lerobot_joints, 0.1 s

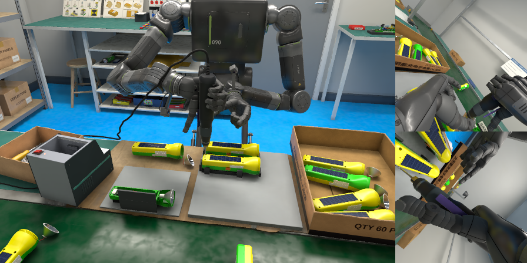R joints 47 31 -43 99 -86 33 48, 576 -11 1000, 88 48 -5, -48 87 -11, 19, tips 121 0 33, 20 36 83, 5 31 82, -14 36 82, -26 34 82. L joints 16 16 -61 117 118 74 -22, 448 14 916, 85 -53 -5, -53 -85 1, 55, tips 15 1 124, 15 -94 126, 6 -44 74, -10 -40 66, -21 -39 59. Torso joints 267. Camera 1252 2 1322, -86 -9 -50, -10 99 1
{"right_j1.pos": 47.2, "right_j2.pos": 31.4, "right_j3.pos": -43.2, "right_j4.pos": 98.7, "right_j5.pos": -86.2, "right_j6.pos": 33.3, "right_j7.pos": 48.1, "right_grip.pos": 20, "right_thumb_x.pos": 121.0, "right_thumb_y.pos": -0.2, "right_thumb_z.pos": 33.0, "right_index_x.pos": 19.9, "right_index_y.pos": 36.4, "right_index_z.pos": 83.3, "right_middle_x.pos": 5.2, "right_middle_y.pos": 31.5, "right_middle_z.pos": 82.2, "right_ring_x.pos": -13.6, "right_ring_y.pos": 35.6, "right_ring_z.pos": 81.7, "right_little_x.pos": -25.8, "right_little_y.pos": 34.2, "right_little_z.pos": 81.9, "left_j1.pos": 15.7, "left_j2.pos": 15.9, "left_j3.pos": -60.8, "left_j4.pos": 117.4, "left_j5.pos": 117.9, "left_j6.pos": 73.7, "left_j7.pos": -21.6, "left_grip.pos": 57, "left_thumb_x.pos": 14.6, "left_thumb_y.pos": 1.1, "left_thumb_z.pos": 124.4, "left_index_x.pos": 15.3, "left_index_y.pos": -94.2, "left_index_z.pos": 125.8, "left_middle_x.pos": 6.1, "left_middle_y.pos": -43.8, "left_middle_z.pos": 73.9, "left_ring_x.pos": -10.0, "left_ring_y.pos": -40.2, "left_ring_z.pos": 66.0, "left_little_x.pos": -21.4, "left_little_y.pos": -38.8, "left_little_z.pos": 59.4, "t1.pos": 267.2}

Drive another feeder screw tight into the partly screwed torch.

{"right_j1.pos": 47.8, "right_j2.pos": 31.6, "right_j3.pos": -43.6, "right_j4.pos": 98.7, "right_j5.pos": -86.7, "right_j6.pos": 33.7, "right_j7.pos": 49.4, "right_grip.pos": 19, "right_thumb_x.pos": 120.6, "right_thumb_y.pos": -1.2, "right_thumb_z.pos": 34.8, "right_index_x.pos": 19.7, "right_index_y.pos": 33.9, "right_index_z.pos": 76.1, "right_middle_x.pos": 5.3, "right_middle_y.pos": 29.8, "right_middle_z.pos": 77.0, "right_ring_x.pos": -14.6, "right_ring_y.pos": 36.6, "right_ring_z.pos": 76.4, "right_little_x.pos": -27.4, "right_little_y.pos": 32.1, "right_little_z.pos": 76.9, "left_j1.pos": 15.7, "left_j2.pos": 15.9, "left_j3.pos": -60.9, "left_j4.pos": 117.4, "left_j5.pos": 117.9, "left_j6.pos": 73.7, "left_j7.pos": -21.6, "left_grip.pos": 58, "left_thumb_x.pos": 15.4, "left_thumb_y.pos": 1.0, "left_thumb_z.pos": 124.4, "left_index_x.pos": 15.3, "left_index_y.pos": -94.3, "left_index_z.pos": 125.8, "left_middle_x.pos": 6.6, "left_middle_y.pos": -44.0, "left_middle_z.pos": 73.4, "left_ring_x.pos": -10.0, "left_ring_y.pos": -40.2, "left_ring_z.pos": 66.2, "left_little_x.pos": -20.6, "left_little_y.pos": -38.9, "left_little_z.pos": 58.6, "t1.pos": 267.4}
